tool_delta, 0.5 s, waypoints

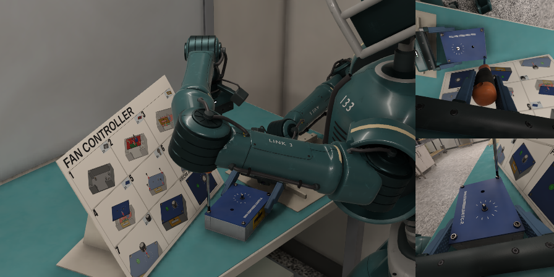R 70 903 1304, -46 40 -80, -87 0 50, 100. L -16 723 1242, 2 100 -3, -75 0 -66, 33. Base. Camera 1783, -1 49 87, 100 2 0

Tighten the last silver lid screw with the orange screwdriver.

R500500500500500500490 L500500498500500520467 B500500500
